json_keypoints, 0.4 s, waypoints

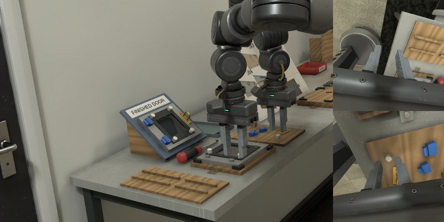R 358 -126 37, 0 0 -100, 87 -50 0, 26. L 469 283 119, 0 0 -100, 87 -49 0, 31. Base. Camera 395 1465 560, 18 -95 -27, -98 -16 -11
{"right": {"points": [357.6, -126.7, 157.4, 337.5, -114.9, 37.4, 377.9, -137.9, 37.4]}, "left": {"points": [468.5, 283.1, 239.4, 490.7, 270.9, 119.4, 446.4, 295.6, 119.4]}, "base": [0.0, 0.0, 0.000]}

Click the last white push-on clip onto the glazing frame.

{"right": {"points": [359.0, -126.7, 139.1, 338.9, -115.0, 19.1, 379.2, -137.9, 19.1]}, "left": {"points": [468.9, 283.5, 239.1, 491.1, 271.2, 119.1, 446.8, 295.9, 119.1]}}
